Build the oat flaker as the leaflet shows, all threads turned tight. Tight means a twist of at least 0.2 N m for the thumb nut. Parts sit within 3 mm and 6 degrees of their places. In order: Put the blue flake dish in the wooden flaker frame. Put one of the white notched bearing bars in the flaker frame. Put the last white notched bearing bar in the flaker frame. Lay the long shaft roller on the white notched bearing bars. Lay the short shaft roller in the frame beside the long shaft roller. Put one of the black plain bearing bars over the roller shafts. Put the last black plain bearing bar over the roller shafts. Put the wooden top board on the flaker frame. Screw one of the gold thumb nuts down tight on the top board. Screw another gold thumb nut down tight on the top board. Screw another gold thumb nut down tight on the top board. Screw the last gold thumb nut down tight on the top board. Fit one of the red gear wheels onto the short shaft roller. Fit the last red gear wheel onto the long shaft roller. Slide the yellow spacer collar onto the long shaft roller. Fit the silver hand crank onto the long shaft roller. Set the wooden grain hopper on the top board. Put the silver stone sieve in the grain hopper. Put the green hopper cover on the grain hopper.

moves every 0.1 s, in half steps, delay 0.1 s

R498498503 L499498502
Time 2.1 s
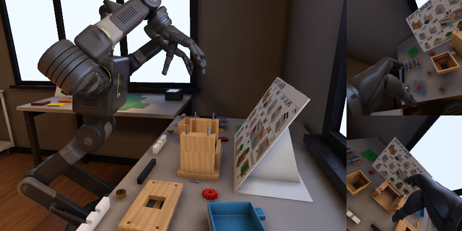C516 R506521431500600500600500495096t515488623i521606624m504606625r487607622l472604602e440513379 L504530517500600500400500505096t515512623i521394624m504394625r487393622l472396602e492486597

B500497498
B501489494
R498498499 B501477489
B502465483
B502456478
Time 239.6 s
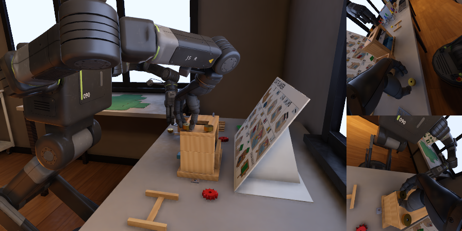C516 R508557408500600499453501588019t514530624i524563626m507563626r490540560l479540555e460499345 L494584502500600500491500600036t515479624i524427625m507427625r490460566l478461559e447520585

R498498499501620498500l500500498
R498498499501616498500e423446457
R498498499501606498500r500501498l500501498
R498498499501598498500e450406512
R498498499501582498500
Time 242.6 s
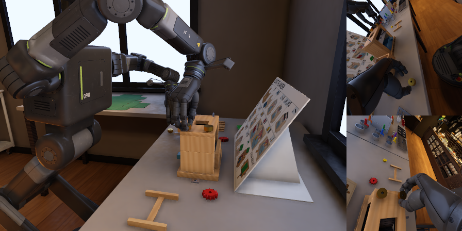C516 R507557408500600499436500423018t514529624i524563626m507563626r490543556l478542551e468473388 L494584503500600500491500600036t515479624i524427625m507427625r490460566l478461559e447520585

hold
hold
R501496498500492500500t503513497i499493498m499494498
R501494498500482500500t501504499i500498499m500498499e499500494
R501494498500460500500t500499500i500501500m500501500e496498485
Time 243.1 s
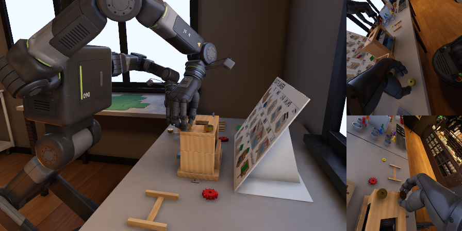C516 R507557408500600500440500420019t515529624i524564626m506563626r490543556l478542551e468473388 L494584502500600500491500600036t515479624i524427625m507427625r490460566l478461559e447520585

R499496497500436500500t500499500i500501500m501501500
R499496497500410500500t500498500i500502500m500502500e485490463
R498498499500392500500t500498500i500502500m500502500e486502437
R498498499502384501500t500496500i500505500m500505500r500499501l500499501e484516414
R498498499500382500500m500505499r500499502e477516411
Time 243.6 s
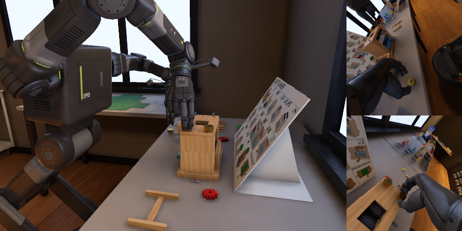C516 R508557408500600500515500401026t514525624i524567626m506566626r490543556l478541551e465473374 L494584502500600500491500600036t515479624i524427625m507427625r490460566l478461559e447520585

R498500499500382500500t500499500i500502500m500503499r500498506l500499504
R500498500499382497500r500499504e453502414
R498496499501382498500l501499506
R497498498500382500500r500498503e436518402
R498500496500386500500r500498504l501499504
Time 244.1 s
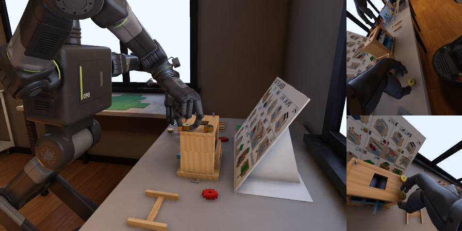C516 R507557408500600500594500465030t515524624i524569626m506569625r490541561l479539557e453476350 L494584502500600500491500600036t515479624i524427625m507427625r490460566l478461559e447520585

R499500497500392500500e439532419
R499500497500406500500r500500502
R502498497501418498500
R502500497501428498500r500501501
R502498497500430500500r500501501
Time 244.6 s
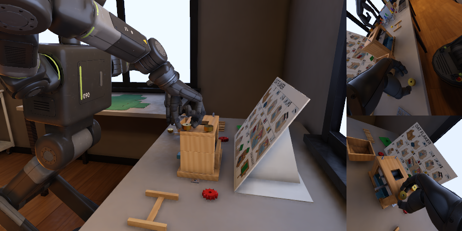C516 R507557408500600500589500545030t515524624i524569626m506569625r490539565l479539559e442484335 L494584502500600500491500600036t515479624i524427625m507427625r490460566l478461559e447520585

R501498498500430500500e498556472
R501498498500430500500e509586470
R499502497500428500500e519608476
R499500497500416500500e531616490
R499498497500406500500e547608513
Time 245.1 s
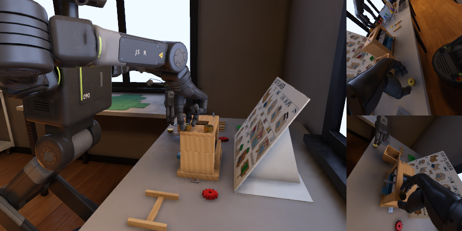C516 R508557408500600500544500590030t515524624i524569626m506569625r490540566l479539559e445506330 L494583502500600500491500600036t515479624i524427625m507427625r490460566l478461559e447520585

R498500499500396500500
R498500499498388499500
R500498500499382497500
R500498500500378500500e579502579
R500498500498382499500
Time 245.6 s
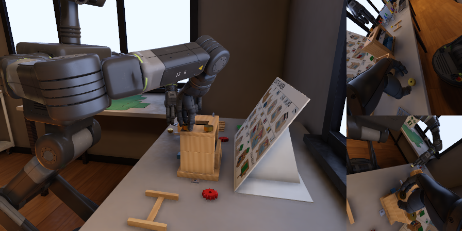C516 R508557408500600501449500586030t515524624i524569626m506569625r490540566l479539559e462517344 L494584502500600500491500600036t515479624i524427625m507427625r490460566l478461559e447520585

R498498499498382499500e565478586
R498496499497382498500e551446584
R498498499497380498500e540412586
R498498499497380498500e527414580
R499500497497382498500e517432567
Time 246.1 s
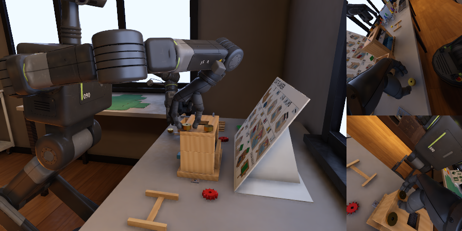C516 R508557408501600501400501498030t515524624i524569626m506569625r490540566l479539559e474503364 L494584502500600500491500600036t515479624i524427625m507427625r490460566l478461559e447520585

R498500496497396501500e511454551
R498500496497420501500e502470528
R499498497500448500500
R498498499
hold
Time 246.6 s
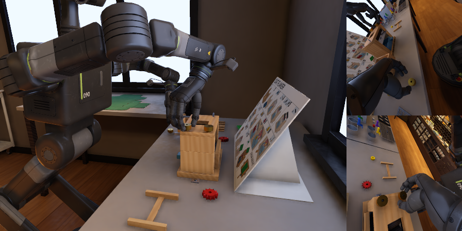C516 R508557408500600500420500440030t515524624i524569626m506569625r490540566l479539559e475496371 L494584502500600500491500600036t515479624i524427625m507427625r490460566l478461559e447519585

hold
R498498499498500499500t500502500i499498500m500499500
R498498499498506499500t500505500i499494500m500495500
R498498499500544500500t500505500i500494500e499502497
R498498499500586500500t500505500i500494500m500495500
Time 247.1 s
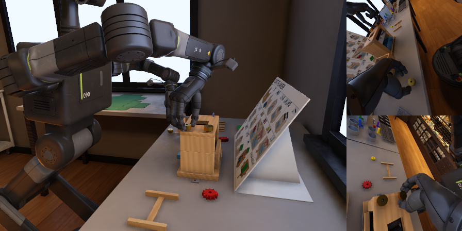C516 R508557408500600500413500450023t515528624i524565626m506566625r490540566l479539559e475497371 L494584502500600500491500600036t515479624i524427625m507427625r490460566l478461559e447520585

R499498497501610498500t500505500i500499499m500499500e489510466
R499500497501614498500t501505499i499495499m500497499
R498500499503614499500t502516495i498489497m500492497r500500498l500500498e470502438
R498500499503614499500t504526490i497483495m499486494r500500497
R498498499501614498500t504529487i497482493m499485493l501500497
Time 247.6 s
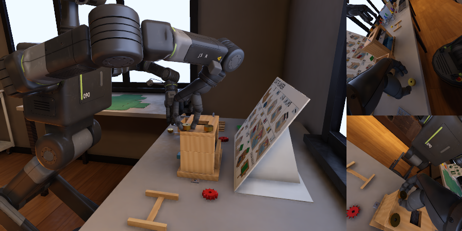C516 R508557408500600499411501546018t515531624i524563626m506564625r490540564l479539558e469498358 L494584502500600500491500600036t515479624i524427625m507427625r490460566l478461559e447520585

R498498499501614498500t503525490i497484494m499487495r500500497
R498498499501614498500t502519493i497487495m500491496r500500497l501501497
R500498500501616498500i497488496
R500498500501614498500t503521492r500500497l500500498e424468440
R501498498501614498500t503525491i497486495m500490496l500500498
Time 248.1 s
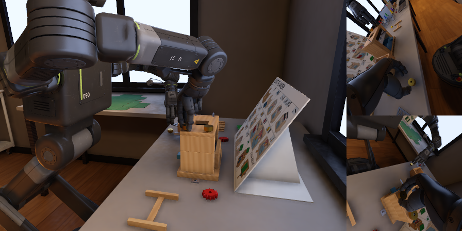C516 R507558408500600499493501600018t514531624i524563625m506563624r491540560l479540554e452496338 L494584502500600500491500600036t515479624i524427625m507427625r490460566l478461559e447520585

R501498498501606498500t503520493i498488496m500492497r500501497l500500498e438432481
R501498498502598497500t503521493i497487496m500491497l500501498
R501498498501584498500t503524491i497486495m500490496
R502498501501574498500t504529488i496483494m499487494r499501499l500501499
R503498499501560498500t503526490i497484494m499488495l500501499e489402572
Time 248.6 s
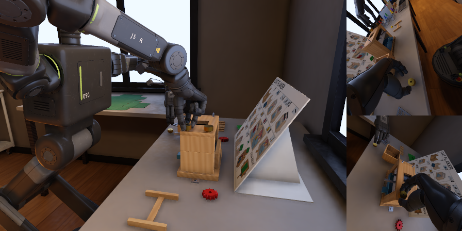C516 R507558408500600499568501573017t515531624i524563625m506563625r490541557l479541552e441473343 L494584502500600500491500600036t515479624i524427625m507427625r490460566l478461559e447520586

R501496498503548499500t503521493i498487496m500492497r499501499e494422571
R501498498502542501500t503524491i497486495m501490496r500501499l500501499e498444559
R501498498500540500500t503523491i497487495m500491496e502466540
R501498498500542500500t503520493i497488496m500492497r500502499e502492511
R501498498500546500500e507516486
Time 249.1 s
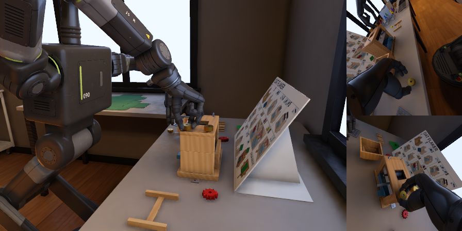C516 R507558408500600499591500542018t514531624i524563625m506563625r490542556l478542551e441461354 L494584503500600500491500600036t515479624i524427625m507427625r490460566l478461559e447520585

R501498498501548498500e513532475
R501498498501548498500e518536474
R502498497501548498500e523534482
R502498497500548500500t504523492i497487496m500490496e528534491
R502498497500548500500t505526490i497486495m499489495e529524503
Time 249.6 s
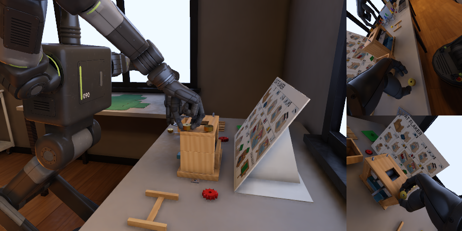C516 R507558408501600500600499502018t513530624i524562626m506564625r490543555l478542550e445470349 L494584502500600500491500600036t515479624i524427625m507427625r490460566l478461559e447520585

R501498496500550500500t507529488i497484494m499488494
R501498496500548500500m499487494
R501498496500536500500t509529488
Rm500488495
hold
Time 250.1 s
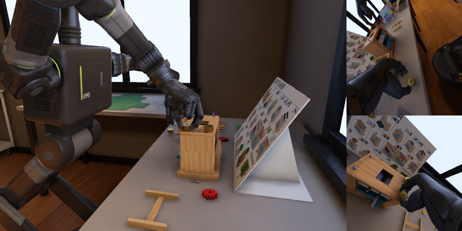C516 R507558408501600500595499470017t510531624i525561625m506563625r490543555l478542550e451470354 L494584503500600500491500600036t515479624i524427625m507427625r490460566l478461559e447520585

Rt512529488
hold
R499498497499508502500
R499498497499524502500
R499498497500540500500
R499496497502548501500t513529488i496484494e523488545
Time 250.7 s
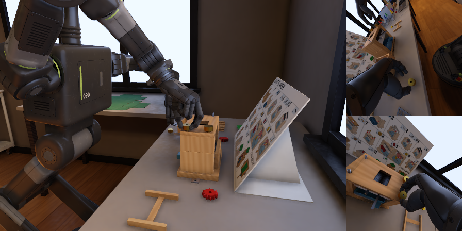C516 R507558408501600499590499456017t510531624i525561625m507563625r490543555l478542550e453470358 L494584502500600500491500600036t515479624i524427625m507427625r490460566l478461559e447520585

R499496497502544501500
R499498497500528500500
Rt515530487m498487494
hold
hold
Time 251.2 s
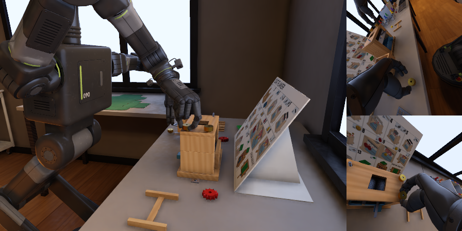C516 R507558408501600500579499439017t509531623i524561625m506563625r490543555l478542550e456468363 L494584502500600500491500600036t515479624i524427625m507427625r490460566l478461559e447520585

R499496497500520500500t517530487
R499496497500540500500
R501498498500550500500e529518528
R501498498502548501500e531532512
R503498499502532501500t519530486i497483493m500490495
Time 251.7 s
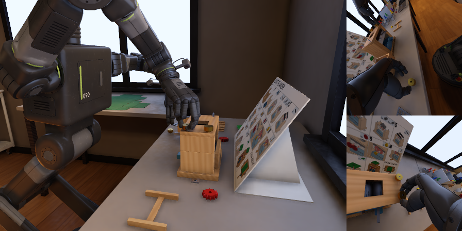C516 R507558408501600500558499419016t509531623i524562625m505561624r490543555l478542550e460472367 L494584502500600500491500600036t515479624i524427625m507427625r490460566l478461559e447520585

hold
R500496500500504500500
hold
Rt521530487i495482493m501491497
R503496499500512500500e511516498
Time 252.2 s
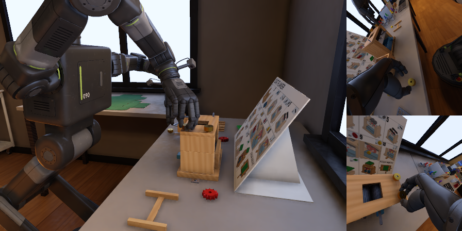C516 R507558408500600499554499416015t509532623i525562625m505561624r490543555l478542550e461472368 L494584502500600500491500600036t515479624i524427625m507427625r490460566l478461559e447520585

R503496499500530500500e523532502
R504498501503546499500
R504498501503552499500
R503498499501542498500
hold
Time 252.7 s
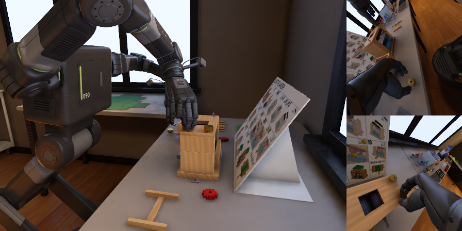C516 R508557408501600499524499403017t516531624i524562626m506563625r490543555l478542550e466478370 L494584503500600500491500600036t515479624i524427625m507427625r490460566l478461559e447520585

R499498497t513530486m500488494
Rt502523490m500486494
R492496504502500501500t489505498i499489495m500491495
R493496507502500501500t489507498i499487495m500490496
Rt493506498
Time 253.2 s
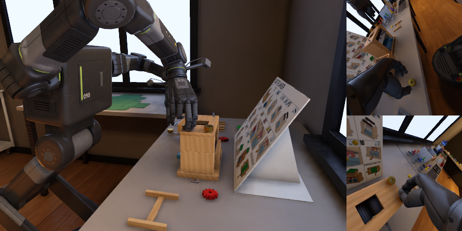C516 R508558407501600499520499402000t529552616i523557624m506558623r490543555l478542550e466478371 L494584502500600500491500600036t515479624i524427625m507427625r490460566l478461559e447520585

R493494510502492501500t492499501i499492497m500495498r500499502l500499501
R494494508502480501500t490484506i500503500m500504500r500498506l501498505
R494494508502458501500t490474508i501510501m500510502r500499506l501498508
R492494509502436501500t489471508i501510501m501511502r500498508l501498506
R489498509502410501500t487466508m501509502l500499504e464490443
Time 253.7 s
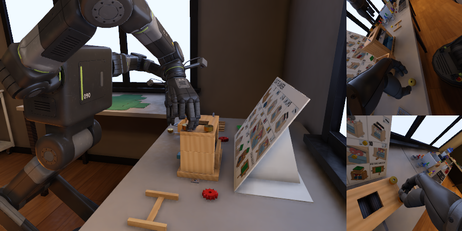C516 R509557406500600499544499410000t528551616i524565625m506566625r490541562l479540557e464477366 L494584502500600500491500600036t515479624i524427625m507427625r490460566l478461559e447520585

R486500510502394501500t485462508i500503500m500503500l500500502e454496429
R482500512499400502500t482457508e456504430
R478500511499422502500t479453507r500500501e462510439
R476500510501454503500t478448506
Rt478448506
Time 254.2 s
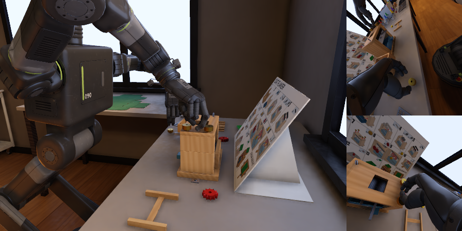C516 R511557407502600499591498459005t521549616i524568625m506569625r490540566l478539559e455478352 L495584503500600500491500600036t515479624i524427625m507427625r490460566l478461559e446520586

hold
Rt478449504
Rt478448504
R472498502t478446503i500502500m501502500
R479492502t479445503m501503500
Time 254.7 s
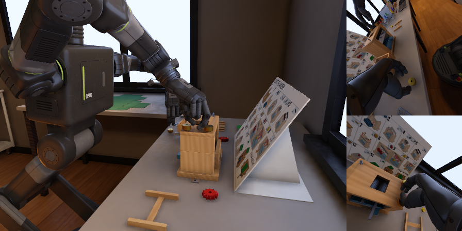C516 R512557408502600500592498460007t519547618i524569625m506569625r490540566l479539559e455478351 L495584503500600500491500600036t515479624i524427625m507427625r490460566l478461559e446520586

R482484502t480445503i500502500m500502500
R476478503t481446502
R467482502t483450500
R481494499t500493499
R494500498t512521502
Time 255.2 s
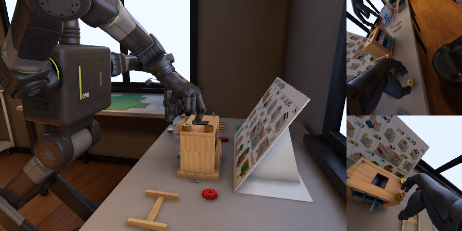C516 R507553408501600500592499461061t500495622i524571625m506571625r490540566l479539559e452476350 L493583502501600500491500600036t515479624i524427625m507427625r490460566l478461559e447520585

R498502499t514527502
hold
Rt505510500
Rt502504500
hold
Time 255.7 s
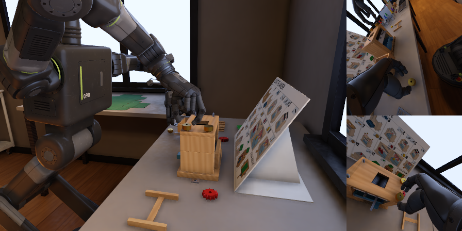C516 R508553408500600500592500461034t515522624i524571625m506571625r490540566l479539559e453476350 L494584502500600500491500600036t515479624i524427625m507427625r490460566l478461559e447520585

hold
R500500500500474500500t500501500
R500504500500446500500t501507499i500497500m500497500r500500499l500500499e472518456
R499508497502426501500t500502500i500498500m500499500r500500499l501500500
R498512496502420501500t500506499i500497500m500497500e459534443
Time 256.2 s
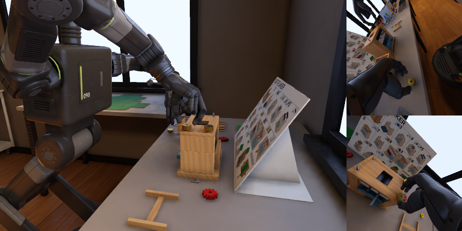C516 R508554408500600500600500492028t515527624i524569625m506569625r490540566l479539559e448480343 L494584502500600500491500600036t515479624i524427625m507427625r490460566l478461559e447520585

R498514496501426498500t500498500i500500501m500499500r500500501l500500501e464530453
R498512499501440498500i500501500
R500508500501460498500t500497501i500501500
R501506498500480500500
R498502499500492500500m500501500
